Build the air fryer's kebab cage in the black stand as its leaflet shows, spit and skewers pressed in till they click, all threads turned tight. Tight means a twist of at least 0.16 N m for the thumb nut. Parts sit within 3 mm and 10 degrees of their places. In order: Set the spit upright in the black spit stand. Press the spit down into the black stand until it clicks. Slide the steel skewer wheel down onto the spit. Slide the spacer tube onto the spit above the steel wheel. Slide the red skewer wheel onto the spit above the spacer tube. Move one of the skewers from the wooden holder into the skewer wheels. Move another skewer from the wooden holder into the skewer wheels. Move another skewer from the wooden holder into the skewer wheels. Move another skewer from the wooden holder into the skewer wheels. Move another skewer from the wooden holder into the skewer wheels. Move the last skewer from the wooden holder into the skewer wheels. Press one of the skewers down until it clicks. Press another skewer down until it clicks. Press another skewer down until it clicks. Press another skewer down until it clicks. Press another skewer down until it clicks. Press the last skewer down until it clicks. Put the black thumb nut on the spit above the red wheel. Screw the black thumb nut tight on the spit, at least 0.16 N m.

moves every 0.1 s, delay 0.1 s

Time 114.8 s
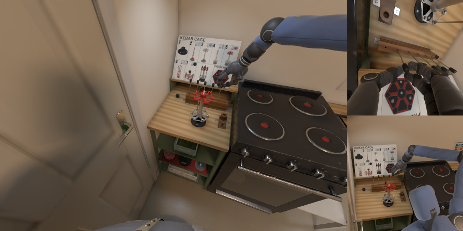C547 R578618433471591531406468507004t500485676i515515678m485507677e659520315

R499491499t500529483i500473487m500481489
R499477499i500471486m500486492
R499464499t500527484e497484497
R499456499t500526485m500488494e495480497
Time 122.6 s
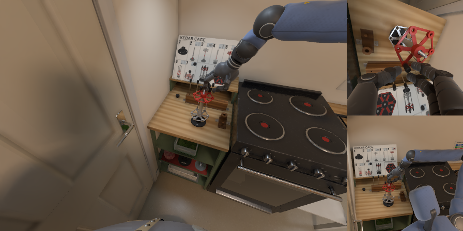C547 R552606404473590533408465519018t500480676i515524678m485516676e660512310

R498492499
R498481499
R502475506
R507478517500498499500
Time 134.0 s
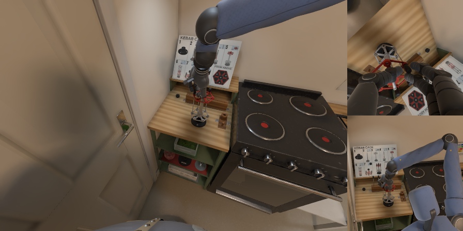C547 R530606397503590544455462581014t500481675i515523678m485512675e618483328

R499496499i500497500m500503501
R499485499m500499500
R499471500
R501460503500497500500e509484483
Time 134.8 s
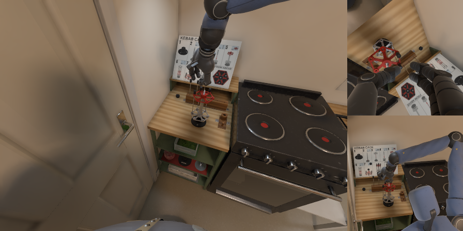C547 R532589401500590544447463576020t500478676i515521678m485521678e624476320

R516500530501481499500e522516496
R514499528501481498500e519513496
R514498527501481498500e517514497
R514499527500481499500e515515499
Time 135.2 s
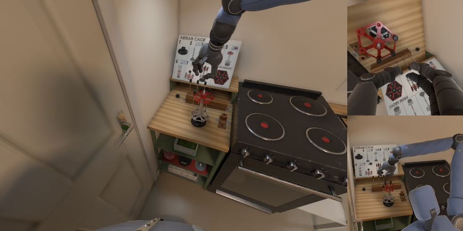C547 R539589414490590542427464559020t500478676i515521678m485521678e632482317

R515498528500481499500e512513500
R516499529501481499500e508512502
R515500528501481499500
R515503528501482499500
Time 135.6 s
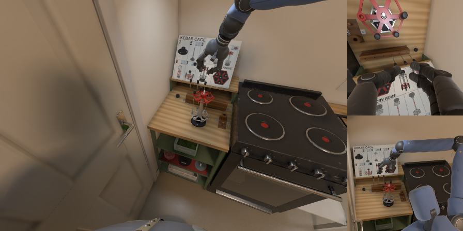C547 R545589426480590538413466536020t500478676i515521678m485521678e636486318

R514510528501482498500
R512526523501485498500e496518516
R508539517500489499500e498523517
R504538508500494500500e501524514
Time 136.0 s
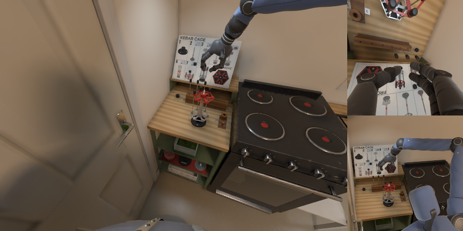C547 R551595438473591532406468512020t500478676i515521678m485521678e635492322

R501530502501498500500e503519509
R500515498
R499503498
hold
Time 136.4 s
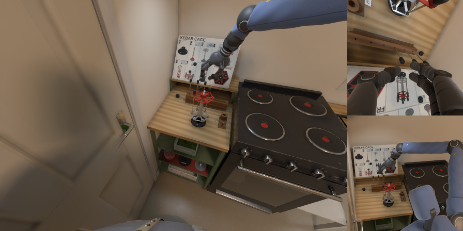C547 R553608440471591530406468507020t500478676i515521678m485521678e636498325

hold
R500509501
R501518501t500504500i500497500m500496500
R500522500t500505500i500496500m500495500
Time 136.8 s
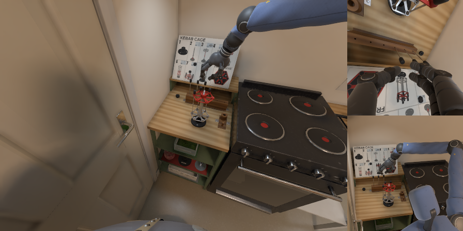C547 R553609441471591531406468507020t500478676i515521678m485521678e636499326

R499518499m500495500
R498510499t500505500i500496500m500495500
R499502499500500499500t500505500i500496500m500495500
Rt500505500i500496500m500495500
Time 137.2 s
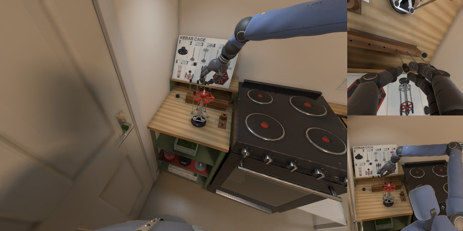C547 R553618441471591531406468507011t500484676i515517678m485515678e637504328

Rt500499500i500501500m500495500
Rt500499500m500495500
Rt500507497i500495498m500496498
R498496499t500520491i500485494m500488494
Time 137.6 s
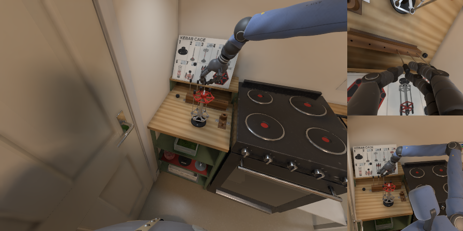C547 R554618441472591531405468507007t500485677i515517678m485510678e636504328

R498485499t500530484i500476490m500481489e498494498
R498472499t500529483i500473488m500481490e498488495
R499462499t500527484i500472487e497483493
R499456499t500526485e497481492
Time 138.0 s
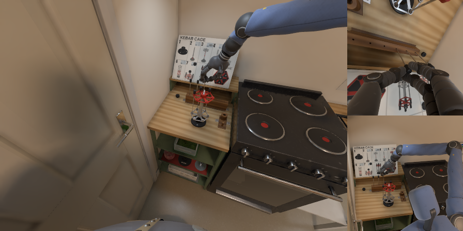C547 R553612441472591531405468507000t500492675i515516678m485501674e636500327

R499451499e495480492
R498448500e494479491
R499447500499499500500e493479491
R498446500e493479491
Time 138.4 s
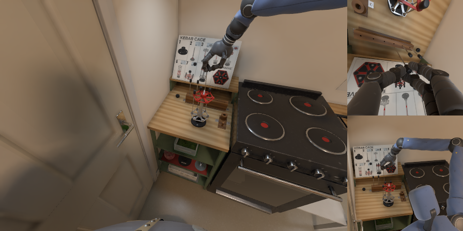C547 R553592441472591531405468507000t500492675i515516678m485501674e634491322

R497446497e492479491
R495447493500499501500e493479489
R492451485e496480487
R487456477499499501500e498481486
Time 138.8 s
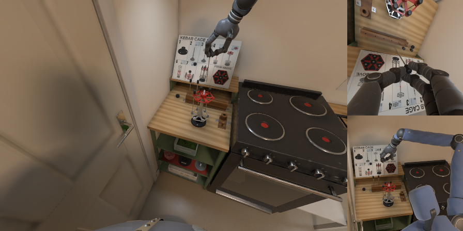C547 R553570440470591530406467506000t500492675i515516678m485501674e632480317

R481466467499498500500e503485484
R477476460499498500500e507489483
R475487455499498501500e511494484
R475494454t500525485i500471486e513497485
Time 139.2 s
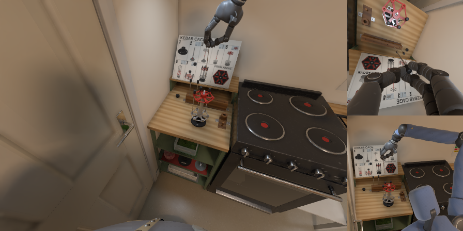C547 R546555427469591529406467504000t500492675i515516678m485501674e633473309

R475498453499498501500e512498487
R475499453498498501500e511499488
R475499454498498501500e510500489
R475499455e509500490
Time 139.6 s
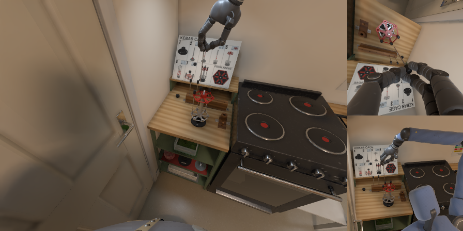C547 R536554407467590527406466502000t500492675i515516678m485501674e638471302

R479499462499499501500e507500492
R484499472499499501500e506501495
R491500485
hold
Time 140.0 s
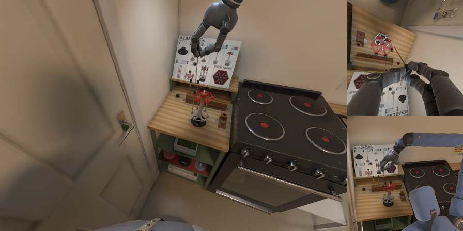C547 R528554392466590527406465501000t500492675i515516678m485501674e641469298

hold
hold
hold
hold
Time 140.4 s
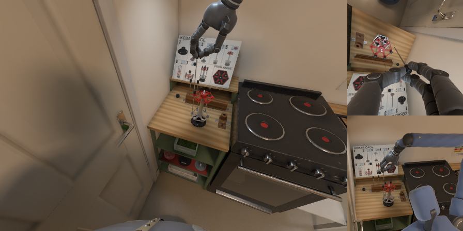C547 R527554391466590526407464501000t500492675i515516678m485501674e641469298

R498498498
hold
hold
R498499499t500525486i500470485
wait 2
R510505493502500501500
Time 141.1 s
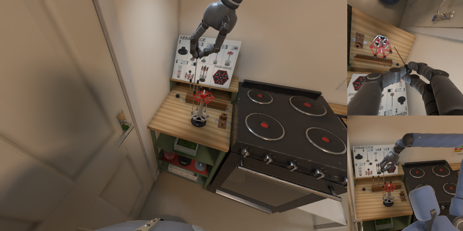C547 R527554390466590526407464501000t500492675i515516678m485501674e641469298

R520513487503500502500
R519520488503500502500e527519489
R509523494e514514498
R500516498
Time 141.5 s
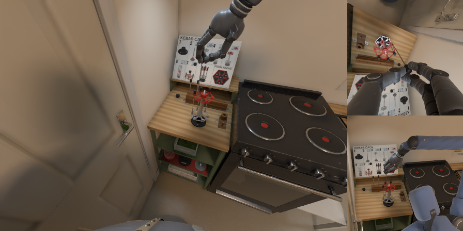C547 R533559387464589529407462500000t500492675i515516678m485500674e649475294

hold
hold
hold
hold
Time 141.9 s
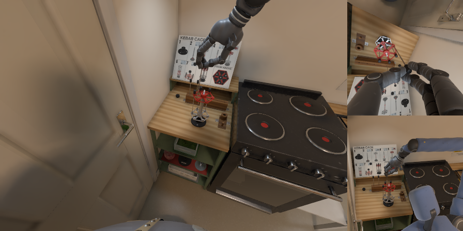C547 R533564387464589529407462500000t500492675i515516678m485500674e650476294

hold
R499499500
hold
R499499500t500524487
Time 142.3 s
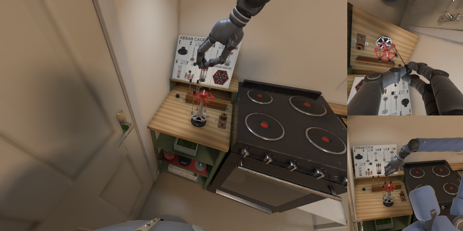C547 R534563387464589529407462500000t500492675i515516678m485500674e650476294

hold
hold
hold
R498503498
R498507498
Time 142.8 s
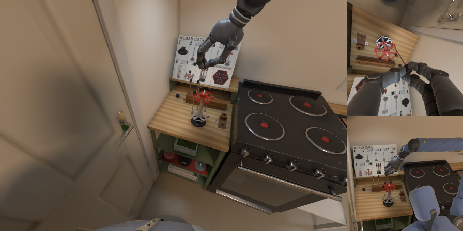C547 R534564387464589529407462500000t500491675i515516678m485500674e650476295

R498508499
R499507499501500500500
R499505498
Ri500469484
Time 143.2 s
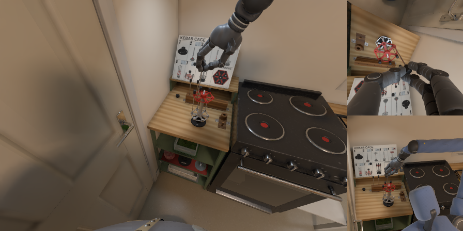C547 R534567387464588529407462499000t500491675i515516678m485500674e651478296

hold
R498498499
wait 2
R498513499
R498530499e503513510
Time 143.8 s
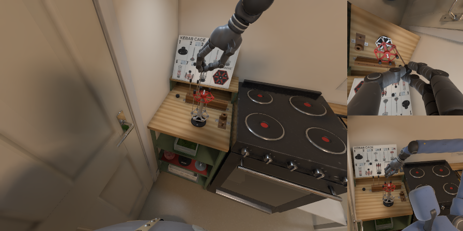C547 R534568387464588529407462499000t500491675i515516677m485500674e651478296

R499545499e504519514
R500550499e505523516
R499544498
R499533498
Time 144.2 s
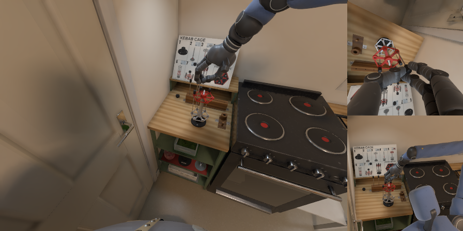C547 R534585387464589529407462499000t500491675i515516677m485500674e652485301

R499517498
hold
hold
hold
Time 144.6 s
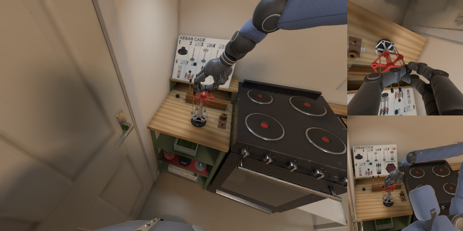C547 R534595387464588530407462499000t500491675i515516677m485500674e653490304

hold
hold
R498508499
R498516499
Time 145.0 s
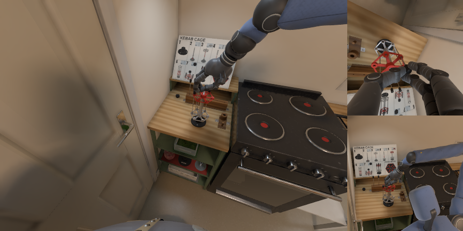C547 R534594387464588530407462499000t500491675i515516677m485500674e653490305

R498519499e500509506
R499517499
R499516499
R499514499
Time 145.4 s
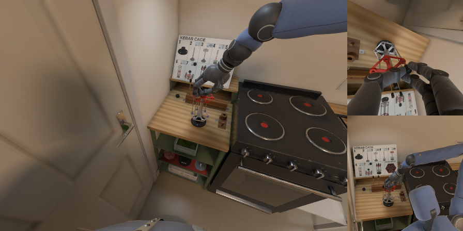C547 R533602387464589529407462499000t500491675i515516677m485500674e652493307

R499508499
hold
hold
hold
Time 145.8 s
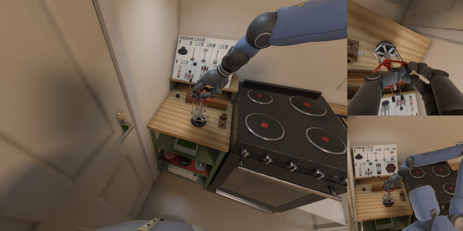C547 R534606387464588529407462499000t500491675i515516677m485500674e653495309

hold
Rt500518491i500475488m500489494
Rt500506497i500491497m500496498
Rt500499500i500501500m500501500
Rt500498500i500502500m500502500
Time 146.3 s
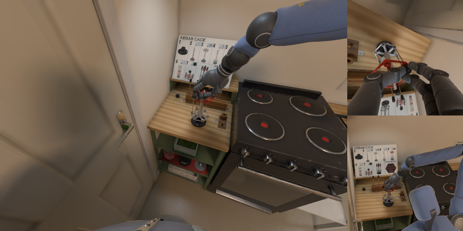C547 R534606387464588530407462499000t500490675i515516678m485501674e653495309

Rt500497500i500503500m500503500
Rt500496500i500503499m500504500
Rt500491501i500507500m500515503
Rt500492501i500507500m500519504
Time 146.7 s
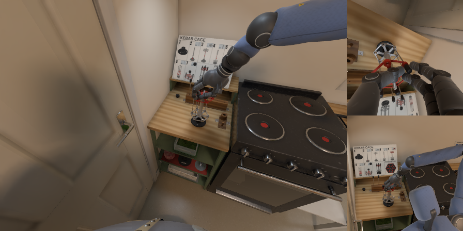C547 R534606387464588530407462499004t500486675i515521678m485503674e653495309

Rt500494501i500505500m500520504
Ri500499500m500509502
R498496499t500498500i500495500m500502501
R498484499m500498500
